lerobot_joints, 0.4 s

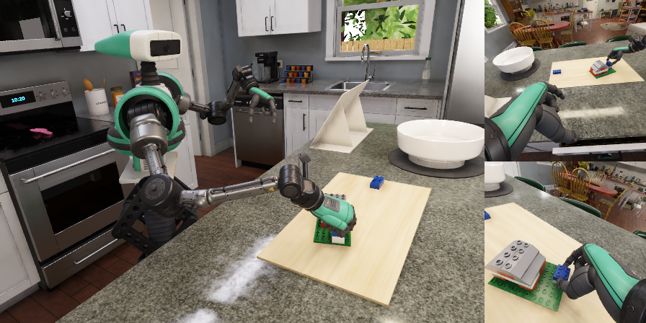R joints 13 56 13 79 68 -62 14, 518 -547 973, 18 37 -91, 91 -42 1, 13, tips 16 29 123, 16 68 125, 7 45 62, -10 43 56, -22 42 51. L joints 60 28 -41 118 65 -84 52, 418 -39 1147, -21 -44 -87, -90 44 -1, 51, tips 15 -2 124, 15 -92 125, 6 -43 74, -10 -40 66, -21 -39 60. Torso joints 313. Base. Camera 211 -1261 1468, 9 93 -36, 99 -12 -7
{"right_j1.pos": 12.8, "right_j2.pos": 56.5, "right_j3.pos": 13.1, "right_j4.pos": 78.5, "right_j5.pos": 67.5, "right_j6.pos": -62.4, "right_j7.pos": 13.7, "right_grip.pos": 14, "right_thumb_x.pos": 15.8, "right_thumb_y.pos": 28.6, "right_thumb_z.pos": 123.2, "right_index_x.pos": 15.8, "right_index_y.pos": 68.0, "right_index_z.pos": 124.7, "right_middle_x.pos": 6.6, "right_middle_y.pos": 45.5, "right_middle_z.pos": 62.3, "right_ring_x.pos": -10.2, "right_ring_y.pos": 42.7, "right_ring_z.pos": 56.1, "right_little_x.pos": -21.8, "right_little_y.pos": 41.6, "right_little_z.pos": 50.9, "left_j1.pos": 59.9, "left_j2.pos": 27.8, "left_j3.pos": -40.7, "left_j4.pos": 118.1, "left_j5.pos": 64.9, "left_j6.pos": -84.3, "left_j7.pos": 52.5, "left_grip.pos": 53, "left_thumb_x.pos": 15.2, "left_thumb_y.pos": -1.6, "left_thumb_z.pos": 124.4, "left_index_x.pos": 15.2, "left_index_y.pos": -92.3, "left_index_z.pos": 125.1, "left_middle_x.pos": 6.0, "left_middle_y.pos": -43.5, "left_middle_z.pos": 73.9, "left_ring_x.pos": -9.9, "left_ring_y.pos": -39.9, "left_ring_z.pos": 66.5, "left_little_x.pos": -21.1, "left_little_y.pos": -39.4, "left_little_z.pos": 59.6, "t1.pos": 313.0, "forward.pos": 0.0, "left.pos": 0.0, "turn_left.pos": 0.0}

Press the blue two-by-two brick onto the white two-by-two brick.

{"right_j1.pos": 13.0, "right_j2.pos": 56.5, "right_j3.pos": 12.9, "right_j4.pos": 78.6, "right_j5.pos": 67.4, "right_j6.pos": -62.5, "right_j7.pos": 14.0, "right_grip.pos": 14, "right_thumb_x.pos": 15.6, "right_thumb_y.pos": 27.3, "right_thumb_z.pos": 123.3, "right_index_x.pos": 15.7, "right_index_y.pos": 69.1, "right_index_z.pos": 124.9, "right_middle_x.pos": 6.6, "right_middle_y.pos": 45.5, "right_middle_z.pos": 62.2, "right_ring_x.pos": -10.5, "right_ring_y.pos": 42.2, "right_ring_z.pos": 55.9, "right_little_x.pos": -21.4, "right_little_y.pos": 41.6, "right_little_z.pos": 50.8, "left_j1.pos": 59.8, "left_j2.pos": 27.8, "left_j3.pos": -40.7, "left_j4.pos": 118.1, "left_j5.pos": 64.9, "left_j6.pos": -84.2, "left_j7.pos": 52.4, "left_grip.pos": 53, "left_thumb_x.pos": 15.2, "left_thumb_y.pos": -1.9, "left_thumb_z.pos": 124.4, "left_index_x.pos": 14.9, "left_index_y.pos": -91.4, "left_index_z.pos": 124.7, "left_middle_x.pos": 6.0, "left_middle_y.pos": -43.9, "left_middle_z.pos": 73.1, "left_ring_x.pos": -9.9, "left_ring_y.pos": -40.5, "left_ring_z.pos": 67.1, "left_little_x.pos": -20.9, "left_little_y.pos": -39.5, "left_little_z.pos": 59.6, "t1.pos": 313.0, "forward.pos": 0.0, "left.pos": 0.1, "turn_left.pos": 0.0}
